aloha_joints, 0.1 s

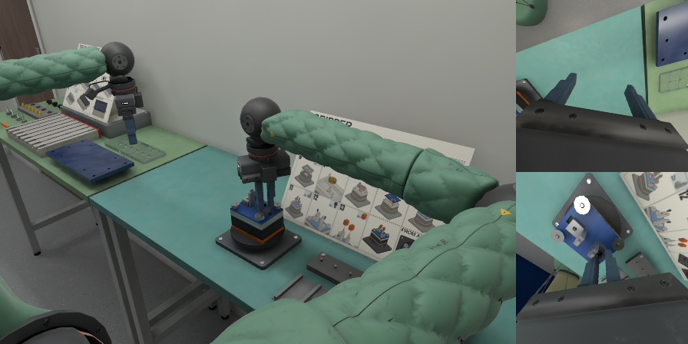R joints 84 29 -83 106 -94 95 32, 725 7 980, 0 -1 -100, 71 -71 0, 13. L joints 103 63 -98 98 96 -92 -10, 785 460 1064, 0 0 -100, 71 71 0, 88. Torso joints 647. Camera 6 -388 1487, 77 44 -46, 47 -88 -5
[1.792, 1.104, -1.705, 1.712, 1.672, -1.612, -0.180, 0.80, 1.471, 0.501, -1.450, 1.843, -1.646, 1.665, 0.550, 0.12, 0.647]

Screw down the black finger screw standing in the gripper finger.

[1.793, 1.104, -1.705, 1.712, 1.672, -1.612, -0.180, 0.80, 1.478, 0.503, -1.458, 1.841, -1.643, 1.659, 0.116, 0.12, 0.647]
